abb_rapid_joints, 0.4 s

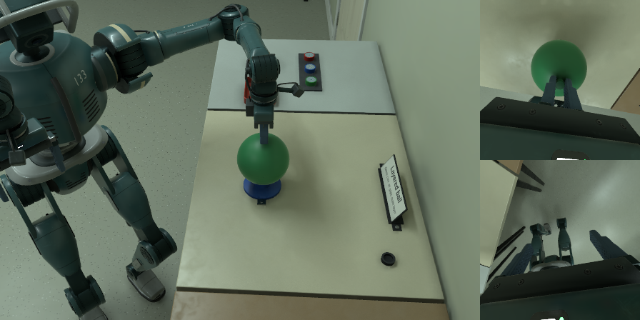R joints 136 46 -97 118 -50 98 -107, 315 -159 338, 0 0 -100, 0 -100 0, 110. L joints 108 74 -98 105 -84 97 -103, 421 384 194, 2 1 -100, 72 -70 1, 17. Torso joints 356. Base. Camera 1092 -272 1039, -54 46 -70, 66 75 -2
T_ROB_R: MoveAbsJ [135.5,45.9,-97.5,118.2,-50.2,97.6,-107.1], vmax, fine, tool0;
T_ROB_R: g_MoveTo 110.0;
T_ROB_L: MoveAbsJ [107.9,73.7,-98.0,105.2,-83.8,96.6,-102.7], vmax, fine, tool0;
T_ROB_L: g_MoveTo 16.6;
Set_torso [356.0];
Set_base [0.0,0.0,0.0];

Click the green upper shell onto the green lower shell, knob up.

T_ROB_R: MoveAbsJ [135.5,46.0,-97.5,118.5,-50.2,97.5,-107.0], vmax, fine, tool0;
T_ROB_L: MoveAbsJ [108.4,73.4,-97.4,105.0,-83.6,97.5,-102.5], vmax, fine, tool0;
T_ROB_L: g_MoveTo 0.2;
Set_torso [357.1];
Set_base [-0.1,0.1,0.0];
